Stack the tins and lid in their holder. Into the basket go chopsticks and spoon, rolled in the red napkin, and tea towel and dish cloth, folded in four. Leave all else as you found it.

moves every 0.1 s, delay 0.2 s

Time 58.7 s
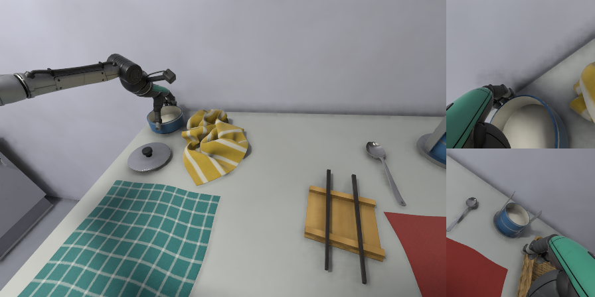C540 R613530258500600500533500594096t515488623i521606624m504606625r487607622l472604602e617533169 L445581393500600500485500401096t515524617i521385620m504387622r487386618l472391599e404520294 E520526

Lt500502497
L499501500t500493503i500504501m500504502r500505502l500504503
Lt500493504i500505503
Lt500494503i500505503m500505503r500504502
Lt500495502i500506503m500503502r500502501l500502501
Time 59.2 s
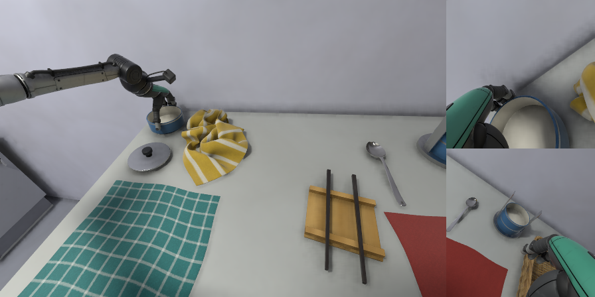C540 R613530258500600500533500594096t515488623i521606624m504606625r487607622l472604602e617533169 L445581394500600500485500401096t515523616i521389621m504389622r487392621l472394601e404520294 E520526

Lt500494502i500508503m500504502r500503500l500502501
Lt500493503i500510504m500505502r500504500l500502501
L500500499500500500500t499492503i499511504m500506502r500503501l500502501
Lt499491503i499512504r501504501
L500501500t498490503m500506501
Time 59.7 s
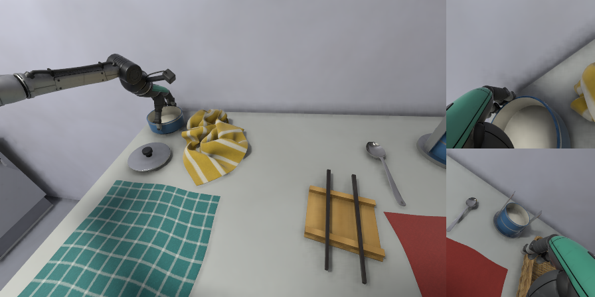C540 R613530258500600500533500594096t515488623i521606624m504606625r487607622l472604602e617533169 L445581394500600500485500401096t516520619i521389622m504391624r487394621l472397603e404520294 E520526

R497500503 L500497500
R491501509500499500500 L499490499t498489503i499514504m500507501
R485502516500497500500 L499480499
R479503522500496500500 L498472498t497488503i499515505m501508501r501506502
R476504525500497500500 L497467495t497487503m501509501
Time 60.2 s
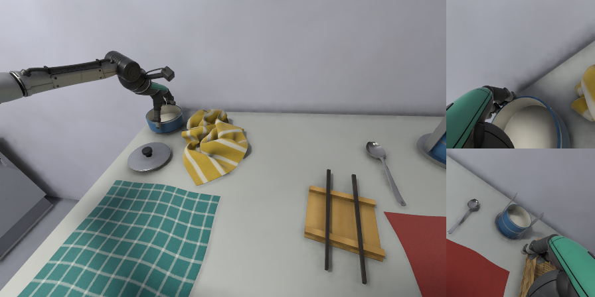C540 R609530261500600500531500595096t515488623i521606624m504606625r487607622l472604602e618531172 L445577393500600500485500401096t516519620i522390622m504390624r487394621l472398603e403518293 E520526

R474504527500496500500 L496465491t496486503i499516505
R472504528500496500500 L494465488t496485503i498518505m501510501
R472504529500496500500 L493466486
R472504529501496500500 L492468485t496483504i498519506m501511502r502506502
R473504528501496500500 L492469484
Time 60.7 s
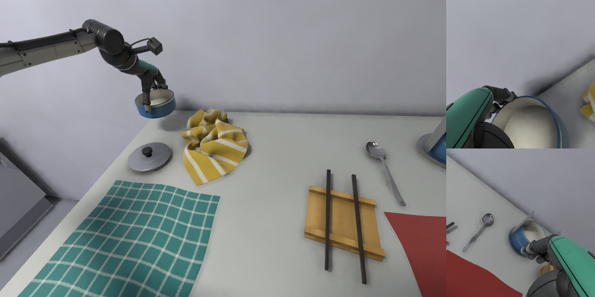C540 R595532276500600499524501597096t515488623i521606624m504606625r487607622l472604602e622527187 L442559388500600500485500401096t516518620i522389622m504390624r487393621l472398603e399514289 E520526

R473504528500496500500e501491533 L492471481
R473504528500496500500e499490532 L492475477e485504486
R473503528501496500500 L491479474500499499500e484506485
R472504528501496500500 L490483472t497483503m501510501e483509483
R473503529501496500500 L491480471499499500500e485508484
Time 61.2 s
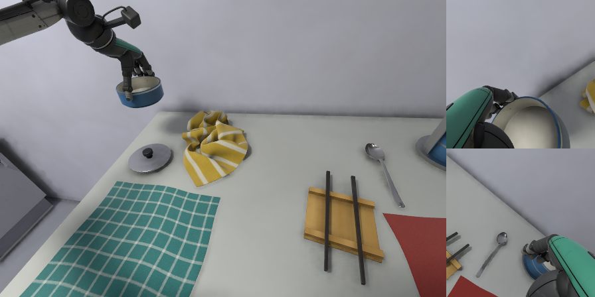C540 R581535292500600499517501599096t515488623i521606624m504606625r487607622l472604602e622522206 L438546377500600501486501401096t515519620i522388622m504391624r487394622l472398603e391515281 E520526

R473504528500496500500 L491482470
R475505526500496500500 L491484471
R478503523501496500500 L492486474t496485503i498521506r502507502
R482502519 L493489478
R487502513501498500500 L495492483
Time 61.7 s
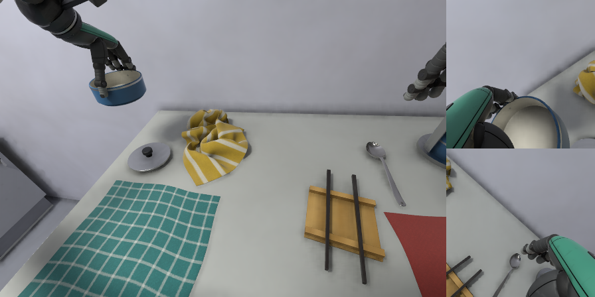C540 R567537307500600499509501600096t515488623i521606624m504606625r487607622l472604602e618520223 L433537362500600501487501401096t515518620i522388622m504390624r487393622l472398603e384520273 E520526

R492501508 L498496489499499500500
R497500503
L500499499500500500500
hold
Lt497486503i497520505r502507501
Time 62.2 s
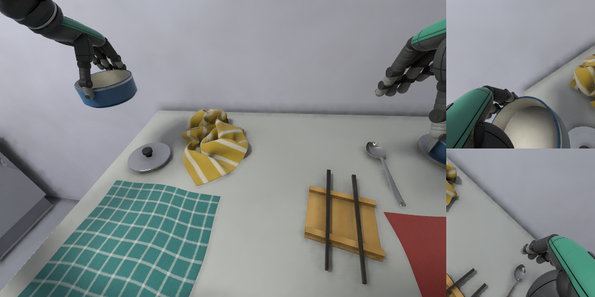C540 R563537311500600500508500600096t515488623i521606624m504606625r487607622l472604602e616519228 L431535357500600500487500401096t515519620i522389622m504391624r487394622l472398603e382522270 E520526

hold
B500500501
B500500509
B500500524
B499500541
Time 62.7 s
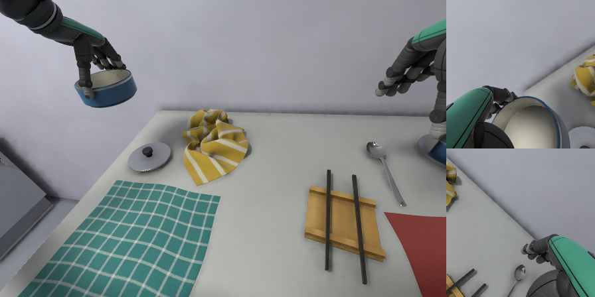C540 R564537311500600500508500600096t515488623i521606624m504606625r487607622l472604602e616519228 L431535357500600500487500401096t515519620i521390622m504391624r487394622l472398603e382522271 E520526

B499500555
Lr503508502 B499499563
B500499567
B500499565
B500500559
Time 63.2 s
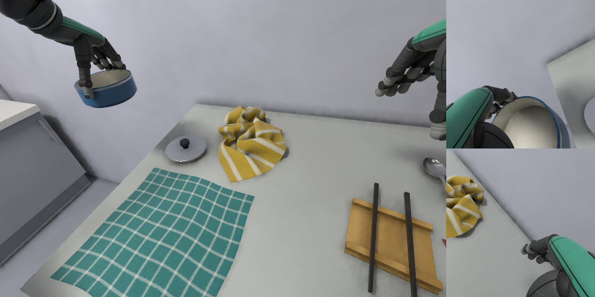C540 R563537311500600500507500600096t515488623i521606624m504606625r487607622l472604602e616519228 L431535357500600500487500401096t515519620i521390622m504391624r487394622l472398603e382522271 E520526

B499500547
B499500531
B500500514
hold
L502499500
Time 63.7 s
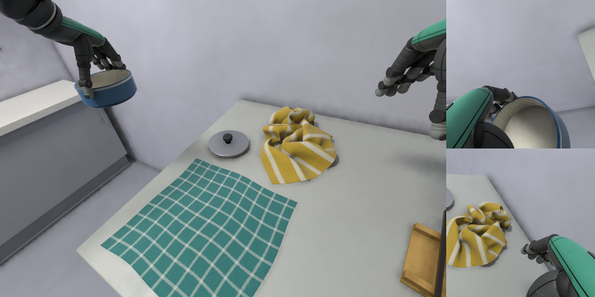C540 R564537311501600500508500600096t515488623i521606624m504606625r487607622l472604602e616519228 L431535357500600500487500401096t515519620i521390622m504391624r487394622l472398603e383522271 E520526

hold
hold
hold
Rr500499500
Ri501500500m501500500r500480501l501492504
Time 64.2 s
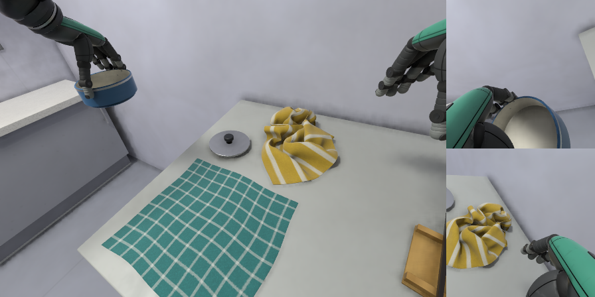C540 R564537311500600500508500600096t515488623i521606624m504606625r487607622l472604602e616519228 L431535357500600500487500401096t515519620i521390622m504391624r487394622l472398603e382522271 E520526

Ri502500500m502500500r501448487l503463506
Ri502500500r502438457l507439486
Rr502459447l506447460
Rr502486461l505474456
Rr501499488l501496474
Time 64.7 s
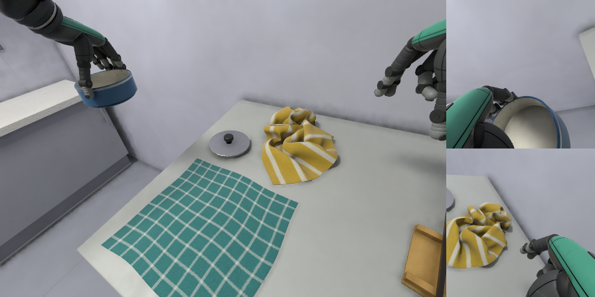C540 R564537311500600500508500600096t515488623i523606624m506606625r489541583l478543589e616519228 L431535357500600500487500401096t515519620i521390622m504391624r487394622l472398603e382522271 E520526

Rr500500498l500500492
R499500501t500502501i500494501m500497500r500500497l500501495
R492501505500499500500t500508501i500489501m500492500 Lt498486503i497519505m500511502r502509502
R484503510500498500500t500511501i501486501m500488500
R476505516500497500500t500512501i501488500m500488500l500500499
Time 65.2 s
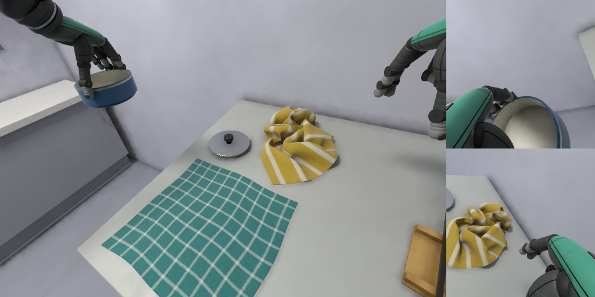C540 R562538312500600500507500600095t515491624i523599625m506603625r490540567l479539561e615519229 L431535357500600500487500401096t515519620i521390622m504391624r487394622l472398603e382522271 E520526

R470507521500496500500t500512500i500489500m500488500
R466508524500496500500t500512500i500496500m500488500
R464509525500496500500t500505500i500496500m501495500
R464510524501495500500t500504500m501496500
R465511524501495500500t500507500i500495500m500497500r500501499l500500499
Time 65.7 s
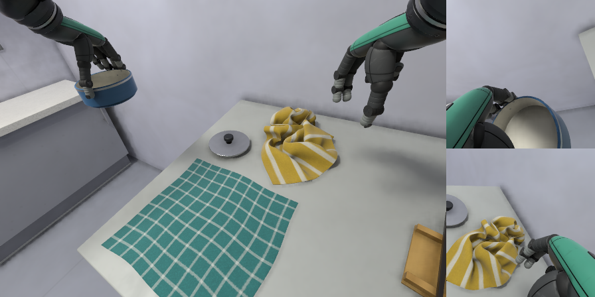C540 R546542323500600499500501600062t515509624i524585626m506585625r490540566l479539560e606518243 L431535357500600500487500401096t517519620i521390622m504391625r487395622l472398603e382522270 E520526

R466512524501495500500t500501500i500499500m500498500r500501500l501500500
R465513524501495501500t500504500i500497500m500497500 Lt495486503m501510501r503508502
R465513524501496500500t500498500i500501500m500501500r500500501
R466513524501496500500m500501500
R467514523501495500500
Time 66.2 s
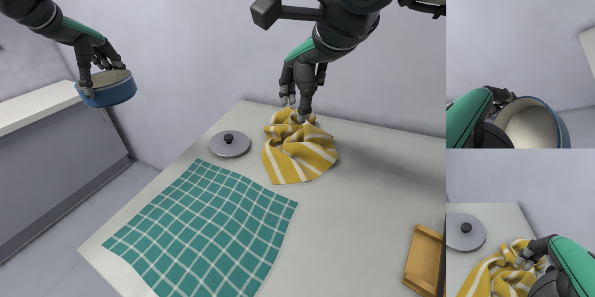C540 R528548336500600500491500600054t515512625i524581626m506582625r490541566l479539560e592520257 L431535357500600500487500401096t516519620i521390622m504391625r487394622l472398603e382522270 E520526

R468515523501495501500
R469519523501497501500
R471523522501497500500
R472525522501497500500
R473525521501497500500
